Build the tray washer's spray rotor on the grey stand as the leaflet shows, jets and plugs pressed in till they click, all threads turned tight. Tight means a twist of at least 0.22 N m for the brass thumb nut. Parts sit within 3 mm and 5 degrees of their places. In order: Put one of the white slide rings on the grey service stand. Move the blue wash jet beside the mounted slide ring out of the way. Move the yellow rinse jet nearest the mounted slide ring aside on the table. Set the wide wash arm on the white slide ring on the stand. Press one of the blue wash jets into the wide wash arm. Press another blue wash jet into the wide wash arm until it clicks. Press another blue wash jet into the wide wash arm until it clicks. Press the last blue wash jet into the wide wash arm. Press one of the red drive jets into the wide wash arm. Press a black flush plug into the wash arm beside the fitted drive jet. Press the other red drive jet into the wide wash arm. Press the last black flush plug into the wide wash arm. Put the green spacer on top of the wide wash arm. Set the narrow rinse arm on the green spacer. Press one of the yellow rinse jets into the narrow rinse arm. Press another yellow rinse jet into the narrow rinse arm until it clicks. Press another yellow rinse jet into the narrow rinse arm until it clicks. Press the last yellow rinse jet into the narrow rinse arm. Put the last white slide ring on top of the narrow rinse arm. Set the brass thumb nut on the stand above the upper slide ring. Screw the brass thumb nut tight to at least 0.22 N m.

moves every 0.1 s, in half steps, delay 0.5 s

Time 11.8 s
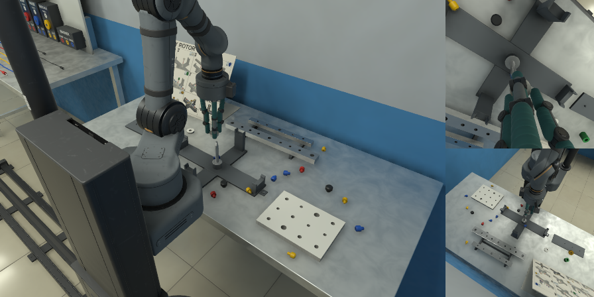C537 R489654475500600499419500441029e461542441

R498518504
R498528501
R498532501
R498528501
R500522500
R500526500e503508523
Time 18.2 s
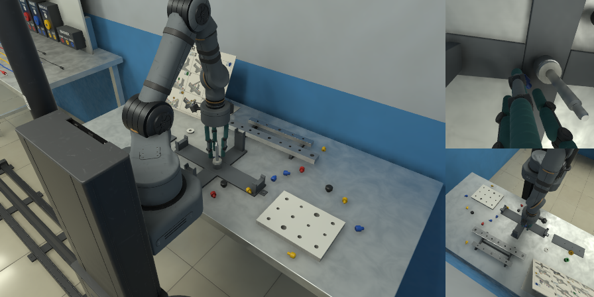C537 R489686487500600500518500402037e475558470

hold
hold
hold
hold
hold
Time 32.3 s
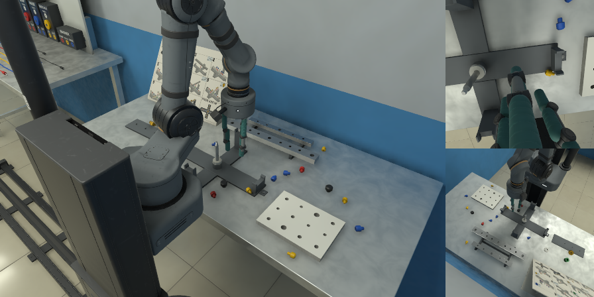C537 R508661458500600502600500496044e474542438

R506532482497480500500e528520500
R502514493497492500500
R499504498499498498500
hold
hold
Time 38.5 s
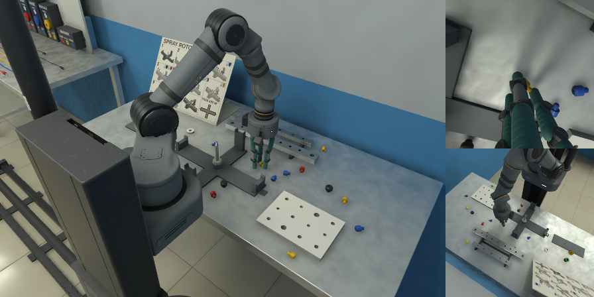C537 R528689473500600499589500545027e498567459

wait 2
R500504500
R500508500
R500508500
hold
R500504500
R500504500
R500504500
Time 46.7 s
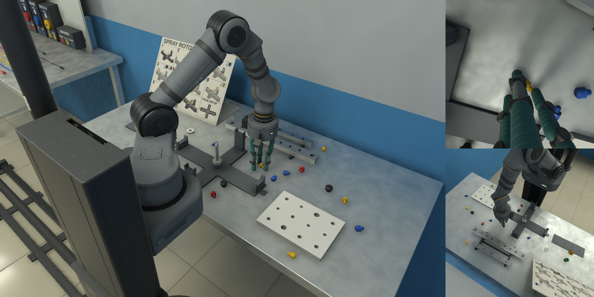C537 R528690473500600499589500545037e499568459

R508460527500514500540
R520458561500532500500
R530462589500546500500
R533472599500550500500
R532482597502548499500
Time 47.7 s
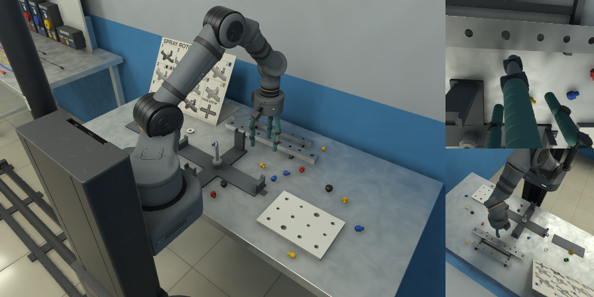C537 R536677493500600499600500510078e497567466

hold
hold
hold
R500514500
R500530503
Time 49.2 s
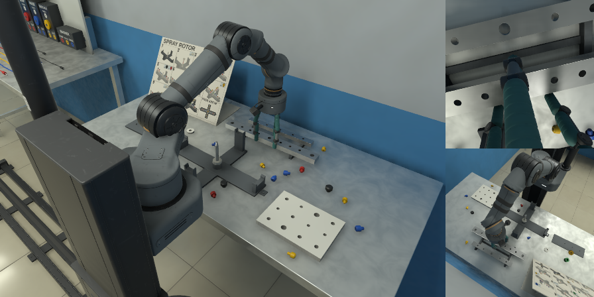C537 R540686507500600500599500486078e503579476

hold
R500494500
R500484500
R499464498
R493446495
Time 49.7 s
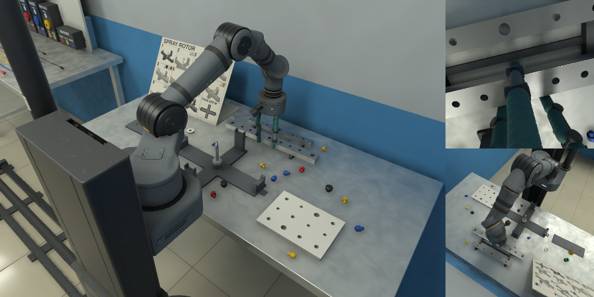C537 R540687507500600500599500486058e503580476

R480432485
R464426475e455448472
R450432466
R439440462500502500500
R436450459
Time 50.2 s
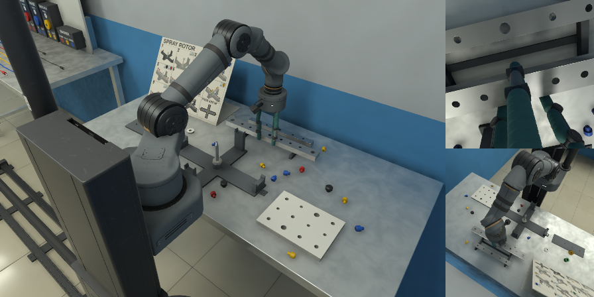C537 R540682507500600500599500486057e503578475

R432456454
R430462454
R428466452497502503500
R426472452
R424478450500502503500
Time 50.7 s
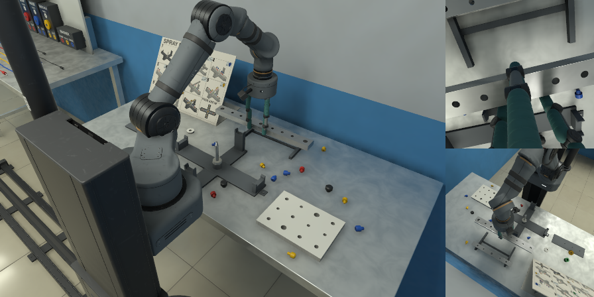C537 R528665499501600501599499485057e490563467

R423486449
R424492450
R432502454
R443510461498502501500
R462514474
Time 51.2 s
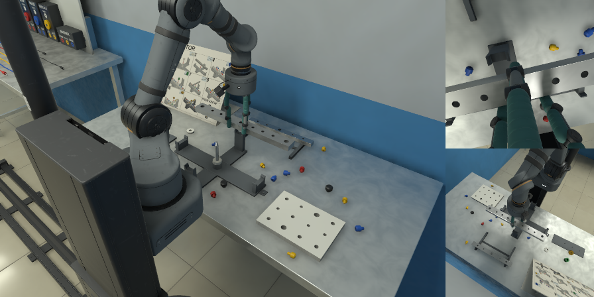C537 R506656485500600501599500484057e468549453

R479512486
R492508496
hold
R500498500
hold
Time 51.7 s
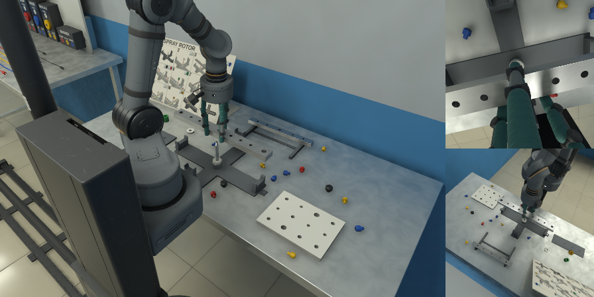C537 R490657474500600501598500483057e455545445

hold
R503506497499500498500
R505512493
R503514495
R502516499
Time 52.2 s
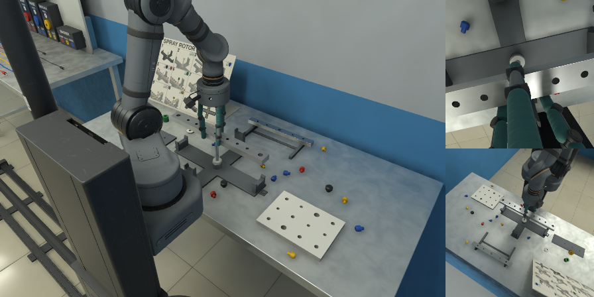C537 R489658474500600501598501483057e455545445

R500524500
R500532500
R500534500
R502534499
R502534499e515520516
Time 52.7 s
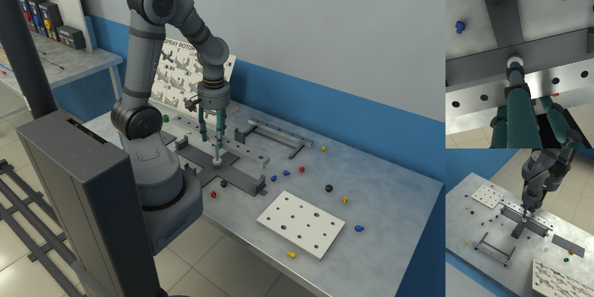C537 R489662473500600500598500483057e457546447

R502534499
R502532499
R502530499
R502522499
R502514499
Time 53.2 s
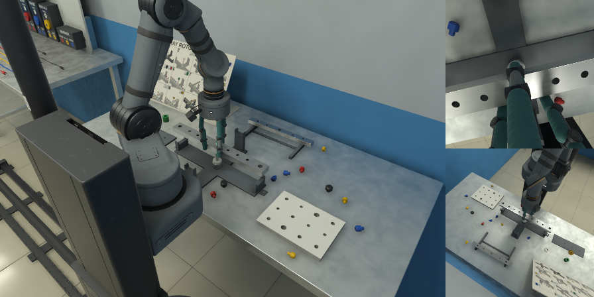C537 R489671473500600500598500483057e462549451

R502510499
R502508499
R502508499
R502508499
hold
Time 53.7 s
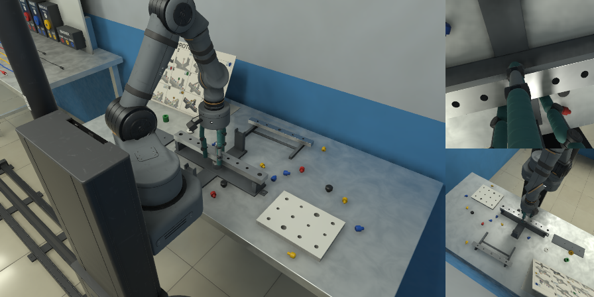C537 R489679473500600500599500483057e467554455

R502500499
hold
hold
R500498500
hold
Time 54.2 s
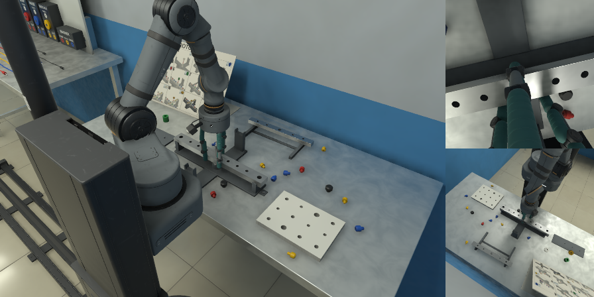C537 R489681473500600500598500483057e468555456

hold
hold
R502500499500500500517
hold
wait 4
R498498501
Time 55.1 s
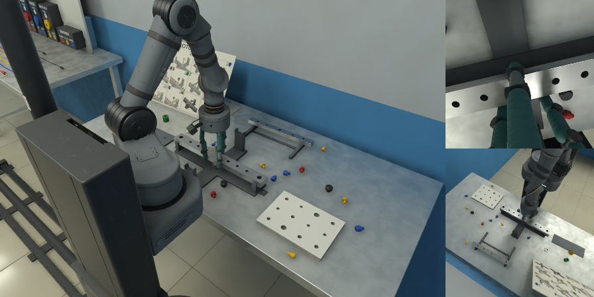C537 R489682473500600500598500483061e468555456

R500490500
R500478500
R500462500
R500440500
R501414502
R507408499498500501470
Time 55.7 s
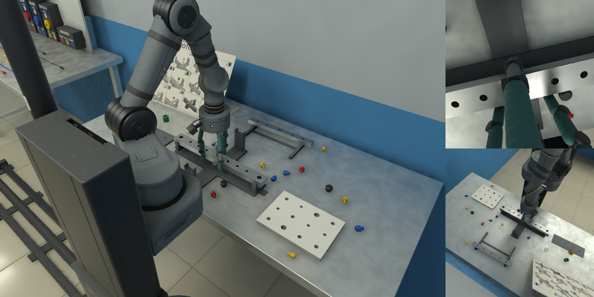C537 R489681473500600500598500483074e468555456

R526426497497500500500
R552458494499500498500
R582496491499502498500
R600524487499502496500
R604540486499500496500
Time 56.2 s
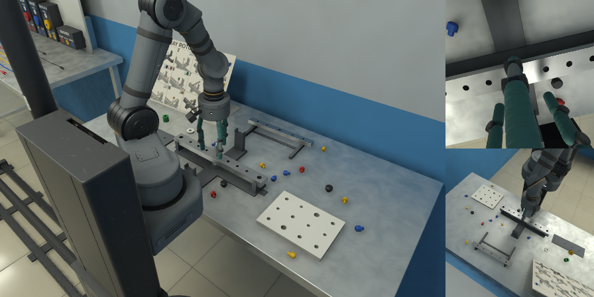C537 R489667473500600500598500483074e460548449

R601546486499500493500
R598550485499500493500
R597552486499500493500
R597554489499500493500
R592556490502500493500e575548507
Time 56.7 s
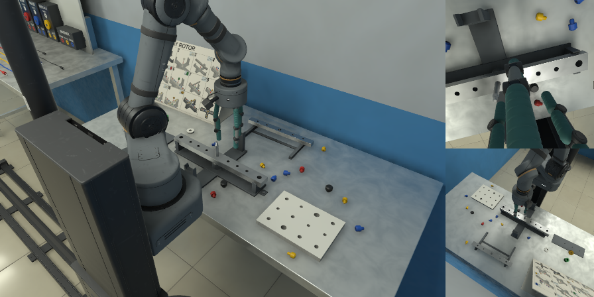C537 R505659471502600499598498482063e466547448

R584554489502500493500
R571546489501500494500
R549532494
R529520497499500496500
hold
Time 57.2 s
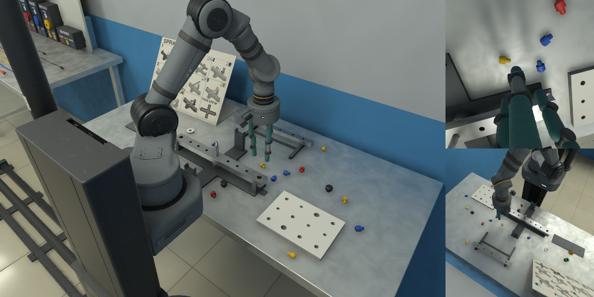C537 R532673467506600497598494482044e491557452

hold
R500500500502500499500
hold
hold
R498500501500500500487
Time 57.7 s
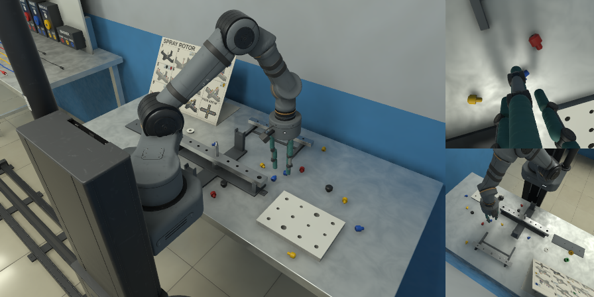C537 R549684464509600497598491482044e505567453

R497504503500504500500
R498508504500506500500
R498510504502506499500
R498512504502506499500
R498510501
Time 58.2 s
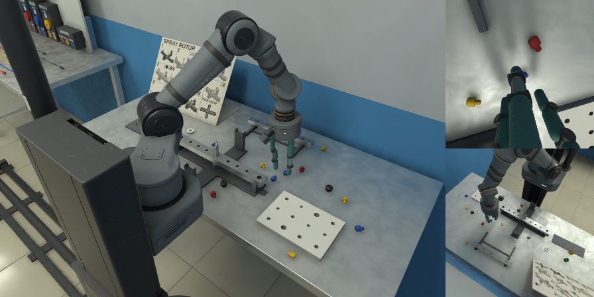C537 R549684464510599498598490482044e505566453

R501510502
R500510500
R500510500
R500510500
R500510500
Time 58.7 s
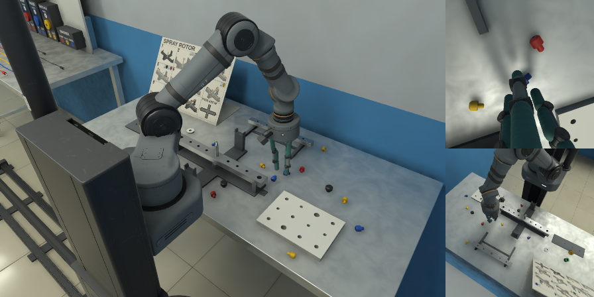C537 R548686465510599498597490477031e505568454

R500510500
R500508500
R500506500
hold
R500500500
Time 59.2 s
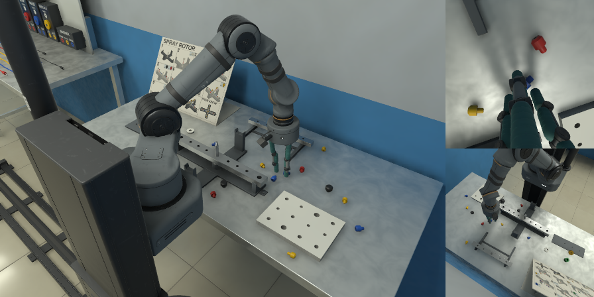C537 R548689465510599498597490477031e506570454

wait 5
R500500500500500500478
hold
R500498500
hold
hold
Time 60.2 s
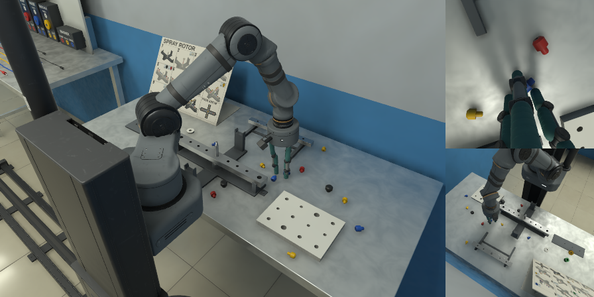C537 R548691465510599498597490477031e507571455

hold
hold
hold
hold
hold
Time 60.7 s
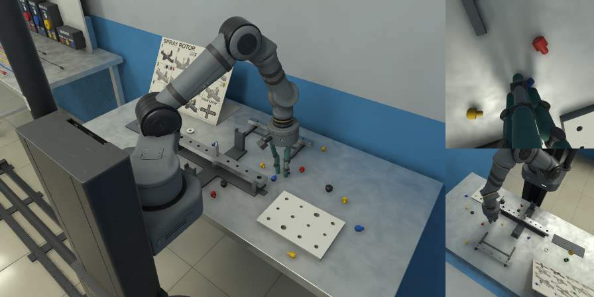C537 R548690465510599498597490477021e507570455

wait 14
R500492500
R498484501
R491476502509504505500
R486472501519510511500
R477476500525516516500
R470480501532518521500
R467482503534518524500
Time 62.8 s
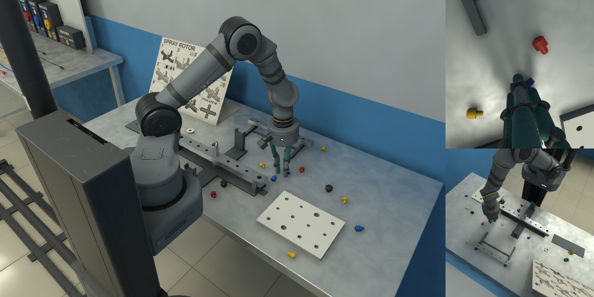C537 R548689465510599498597490477020e506569454

R467482503534518524500
R467482503533520525500
R464482503531520526500
R466484502531518529500
R466486502529516530500
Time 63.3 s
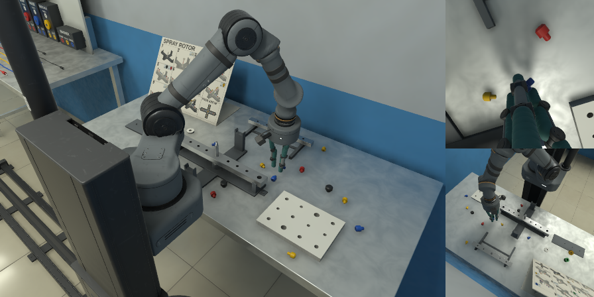C537 R542683466499598518593507465020e508564444

R466486502529516530500
R463486502528514532500
R463486502528514532500
R464486500526512533500
R464486500526510536500
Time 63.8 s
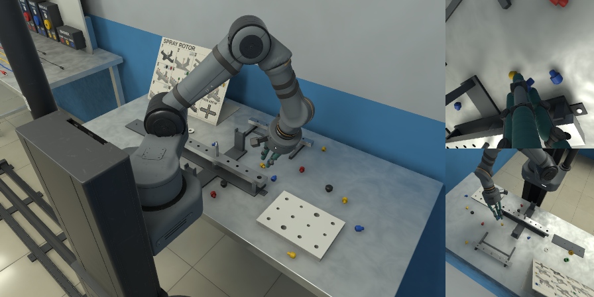C537 R533678467483586548580540456020e514566432

R463486502526510536500
R463488502525510534500
R462490500523508535500
R462492500523504538500
R464492500522504537500
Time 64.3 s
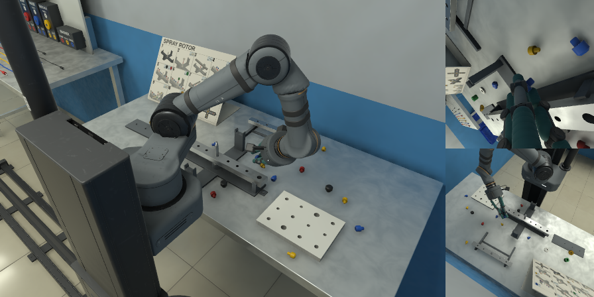C537 R524675468470566569561569461020e523573421

R466496499520502535500
R470500498519502531500
R479504499515500522500
R487504500507500512500
R493502501502500506500
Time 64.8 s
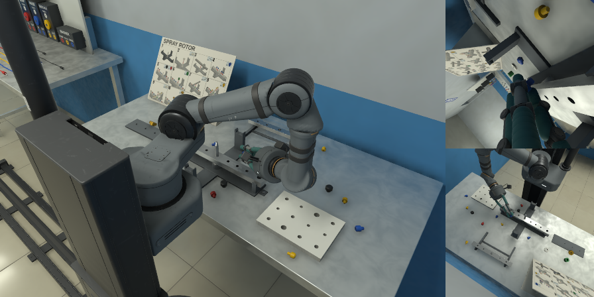C537 R512671468458531585527594479020e537592407

hold
hold
hold
hold
hold
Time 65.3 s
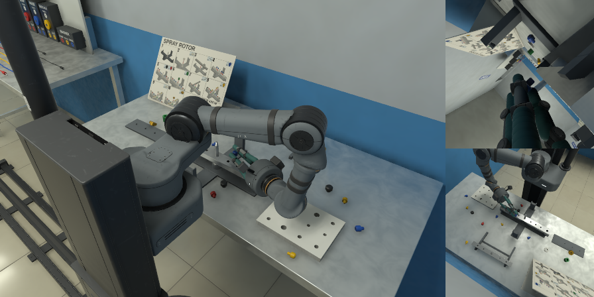C537 R507671468454510588506599492020e542605403

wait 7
R491502495
R480504491
R478504489499500498500
R481504489499498498500e487500490
R487506493
R492506496
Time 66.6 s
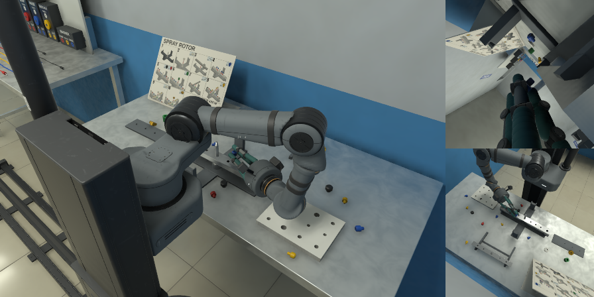C537 R506671468454510588505600492020e542606402

R496506498
R499506498
R500508500
R501508502
R500508500
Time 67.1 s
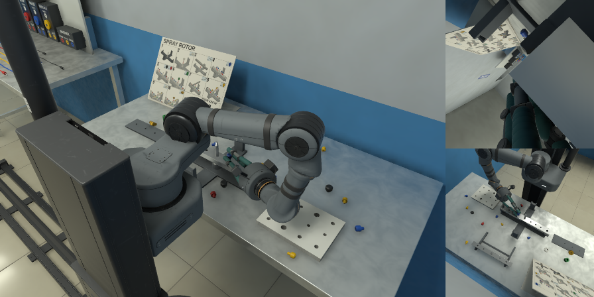C537 R501673466454511588506599491020e539606399

R500506500
hold
hold
hold
hold
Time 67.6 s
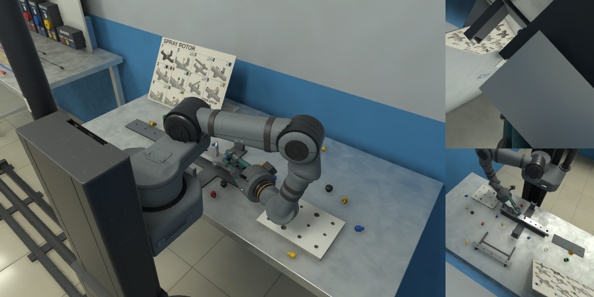C537 R501675465454510588506599491020e540608399

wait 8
R500502500502500499510
R500498500502500499508
R500488500
R500480500500500500482
R498484501
R498492504
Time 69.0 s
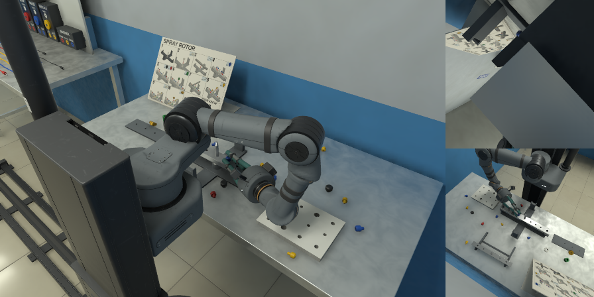C537 R501675465454511588506599491020e540609399

R498500504
R500504503
R500508500
R500510500
R500510500
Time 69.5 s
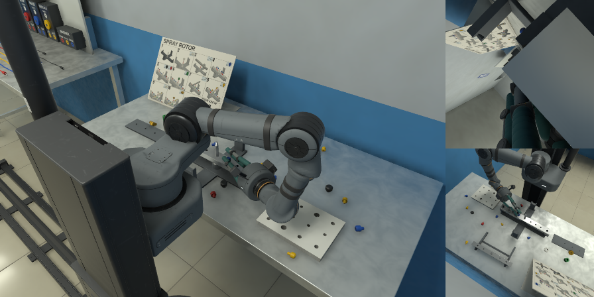C537 R501672465454510588507599492017e539606399

R502510499
R502514499
R502518499
R501520502497500497500
R501522502
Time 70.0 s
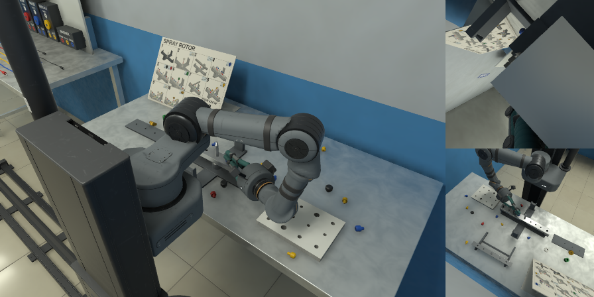C537 R500673466454510588506600492003e539608399

R501526502
R501530502
hold
hold
R501522502
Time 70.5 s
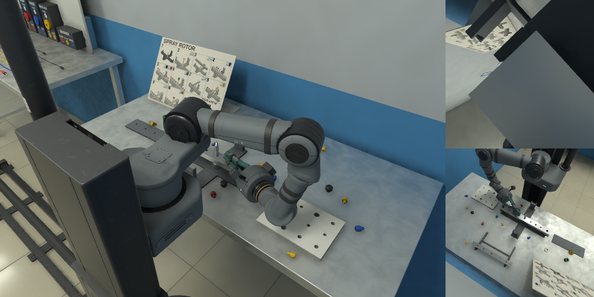C537 R500674466455507589505600495003e540611398

R501514502
R501504502
R501496502
R501494502
hold
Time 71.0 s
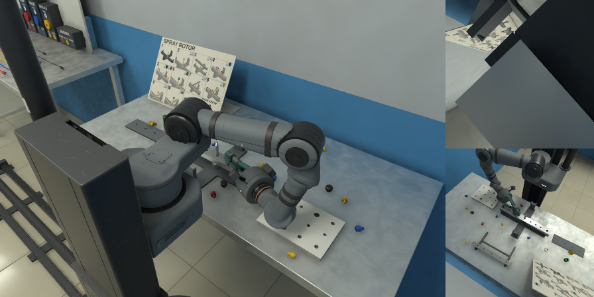C537 R500674466455505589504600496003e540612398

hold
hold
R500494500
R500484500499500496500
R503478497498498478500
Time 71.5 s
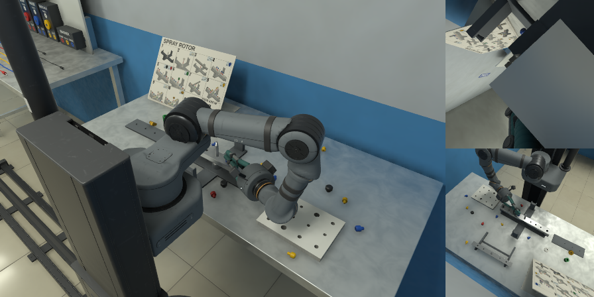C537 R501673466454510588507599492003e539607399

R510474497496496457533
R517476496495492443500
R523480494493488437500
R532486492493484437500
R537494491493480437500
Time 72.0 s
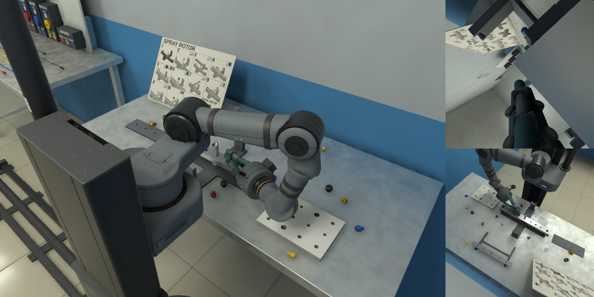C537 R501671466454511588508599492003e539605399

R539500492491478438500
R539504492490474439500
R538508490488470440500
R540510489485468443500
R540512489485466446500
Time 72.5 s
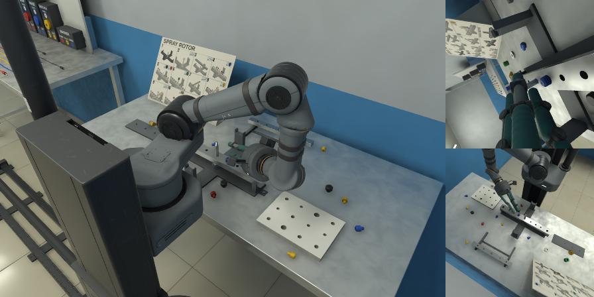C537 R507665464461543582562577489033e524574410

R538514490483462447500
R538514490481460451500
R537516491478458453500
R535518490477456455500
R537518488475454459500
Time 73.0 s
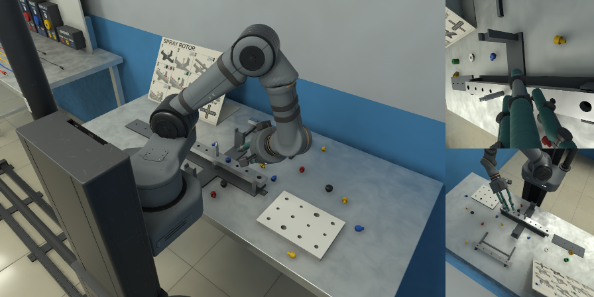C537 R517667461472569567593535503036e512563420

R537518488473452463500
R535520490471450464500
R531520491471452470500
R527518492472458474500
R521514494481470482500
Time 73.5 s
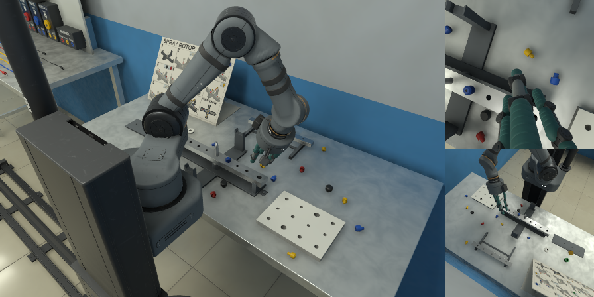C537 R527671458487589543592495539036e502558430

R510510497487482490500
R505506496493492495500
hold
R499500498
hold
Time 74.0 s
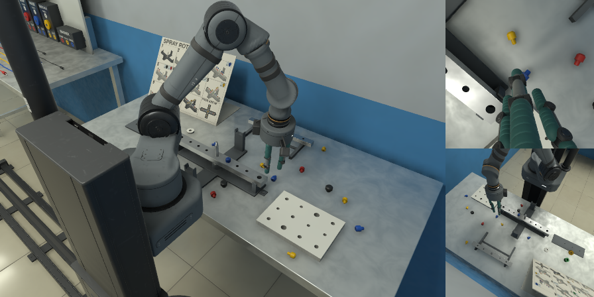C537 R537676455504599513559487580036e497558441

R500502500500498500494
R499506498498486501500
R499512498498476501500
R500518500500472500500
R500524500500476500500
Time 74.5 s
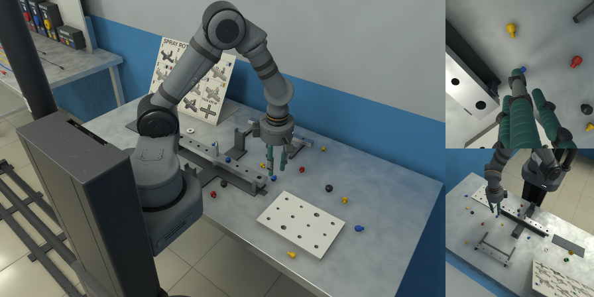C537 R538677455506599509554489583036e497558442

R500528500500484500500
R500530500500490500500
R499528498
R499522498500498500500
R500518500
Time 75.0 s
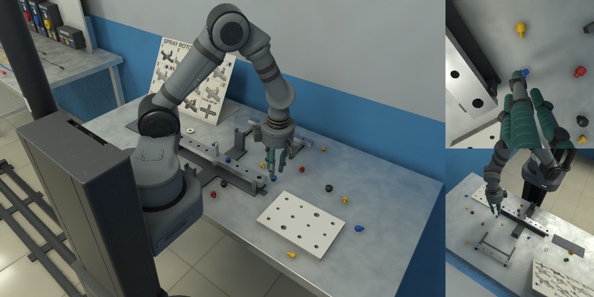C537 R538680455504599510539490592030e499560442

R500518500
R500514500
R500508500500500500479
R500504500
R500502500
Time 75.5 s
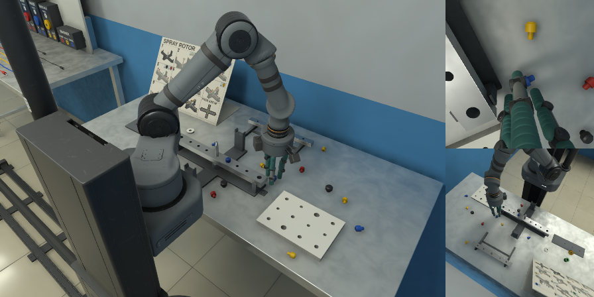C537 R538688454503599510532490594030e504565443

R500502500
hold
hold
hold
hold
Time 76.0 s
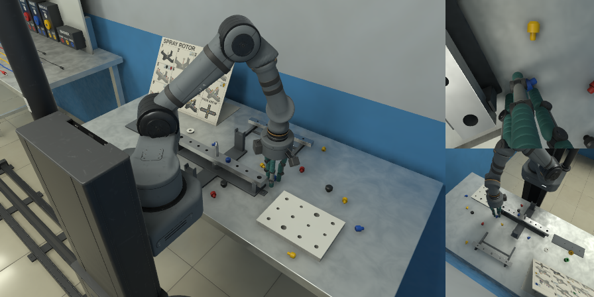C537 R538690454503599510532490594023e506567443

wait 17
R500494500
R500486500
R500468500
R498454501500502500500
R497458503507514505500e473484488
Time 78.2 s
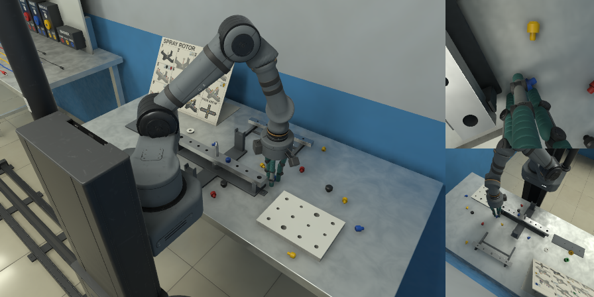C537 R538690455503599510532490594022e506567443

R495472504514524512500
R493478503520528515500
R491480505523538522500e467544459
R482482507528548529500e478548453
R474482503528552534500e511526456
